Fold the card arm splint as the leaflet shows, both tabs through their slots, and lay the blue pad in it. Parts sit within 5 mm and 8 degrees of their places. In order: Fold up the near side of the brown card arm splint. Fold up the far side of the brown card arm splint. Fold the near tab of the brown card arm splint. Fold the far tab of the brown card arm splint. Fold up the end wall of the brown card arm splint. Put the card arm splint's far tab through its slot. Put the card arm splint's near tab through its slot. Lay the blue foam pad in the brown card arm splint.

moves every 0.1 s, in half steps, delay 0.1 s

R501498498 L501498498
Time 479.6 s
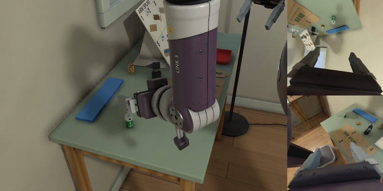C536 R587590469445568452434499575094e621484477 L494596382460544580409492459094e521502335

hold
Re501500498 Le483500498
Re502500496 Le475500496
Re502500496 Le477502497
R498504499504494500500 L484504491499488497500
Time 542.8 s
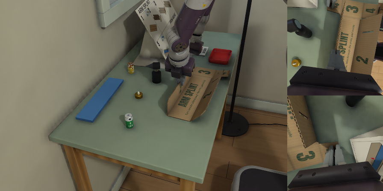C536 R537655513477597491411483543008e578537505 L529643464512592536590505457002e553531423

R504514497487500473500
R504514497489500478500
R504514497490500481503
R504516497491500486503
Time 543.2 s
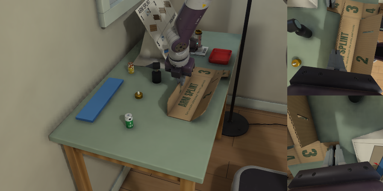C536 R537655513496599483410503544009e576542506 L529643464512592536590505457002e553531423

R504516497493500492503
R503516499497500496497
R501516498503500504500
R501516498506500514500
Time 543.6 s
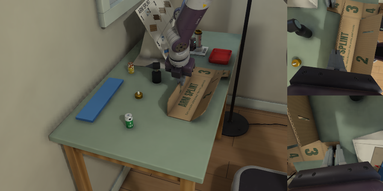C536 R537655513502598480411511544011e575545507 L529643464511592536590506457002e553532423

R501514498507500520500
R502512496507500520503
R500510496507500520500
R497508496509500521500
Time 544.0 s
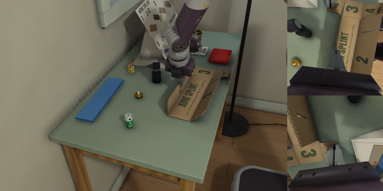C536 R537655513489598486410496544008e577540506 L529643464511592536590506457002e553532423

R496506495509500521500
R497504501509500516504
R496504503505500507500
R494500499498500499508
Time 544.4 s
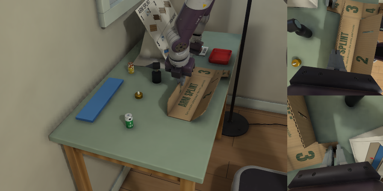C536 R536655514473596494412478543014e578536505 L529643464511592536590506457002e553531423

R493496501492500489500
R497492501490500481500
R498480504491500479504
R501460503491500479500
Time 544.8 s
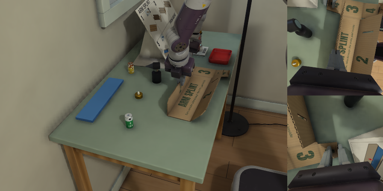C536 R535654514480597490411486543022e578537505 L529643464512592536590505457002e553531423

R502454501492502482500
R502472501
R500490500499500497500
hold
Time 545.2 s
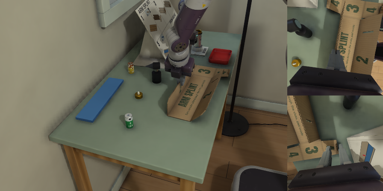C536 R536646514492598485410499544026e579535505 L529643464512592536590505457002e553531423

hold
R509496496504464500517
R520494493511430501534
R525500491512420502500
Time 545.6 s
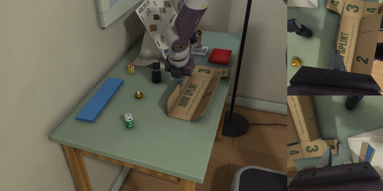C536 R536646514494599485406499534028e579534505 L529643464512592536590505457002e553531423

R525506491512418502519
R525512491511418501500
R519516494511420501517
R515522497511420501500
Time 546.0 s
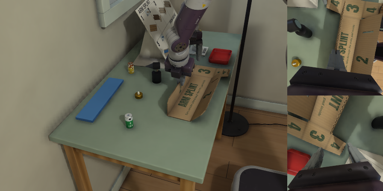C536 R542647512499600493404497471077e579532502 L529643464512592536590505457002e553531423

R511526497511426501500
R506534497506456501500
R500540496502486501500
R491528486
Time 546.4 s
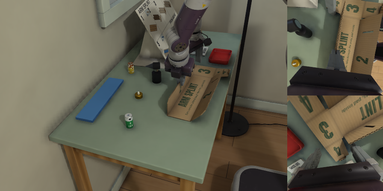C536 R544653511500600499430500428094e577535500 L529643464512592536590505457002e553531423

R487508477
R492492482
R494480490500506500500
R490472493493526496500
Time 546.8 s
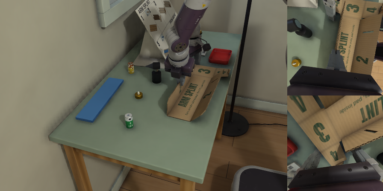C536 R543656509500600500432500427094e575538498 L529643464512592536590505457002e553531423

R486466497487548491500
R482466499484562491500
R480466499483568493500
R480476494486570497500
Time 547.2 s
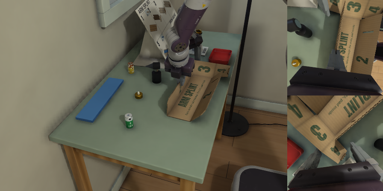C536 R540649509505600492413501451094e576536499 L529643464512592536590505457002e553531423

R482488491489572499500
R485504490496574500500
R487514495499574502500
R496514503499570502500
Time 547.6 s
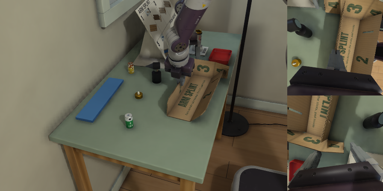C536 R536646507500599483400501504094e577535501 L529643464512592536590505457002e553531423

R507512508500564500500
R507504508500540500500
R504500502499516502500
hold
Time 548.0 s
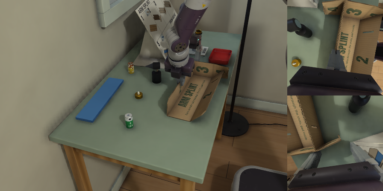C536 R537649509492598484412501547094e578535502 L529643464512592536590505457002e553531423

hold
hold
R499498497500498500460
R499498497500498500460
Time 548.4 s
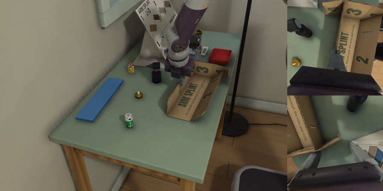C536 R537649509491598485413500548094e578535503 L528643464512593536590505457002e553531423

R498498499500500500460
R500500500500500500488
hold
hold
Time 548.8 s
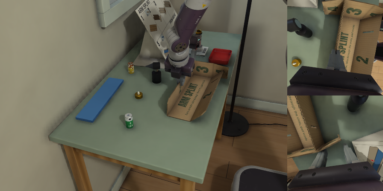C536 R537649509492598485412500548052e578535503 L528643464511592536590505458002e553531423

R505498491500484500500
R517498477500458500500
R520500467498436499500
R511500472498426499500
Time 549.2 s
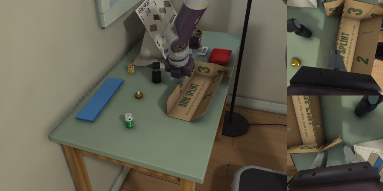C536 R538648506495599484404499528051e578534501 L529643464513593536590504456003e553531423

R502500476498424499500
R498500478498426499500
R497500480498428499500
R501500482498432499500
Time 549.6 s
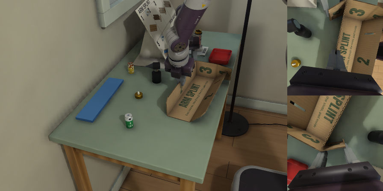C536 R538648501506599484406500465052e575537497 L529643464513593536590505456004e553531423

R500500487498450499500
R501500494500476500500
R501498498500492500500
R501498498
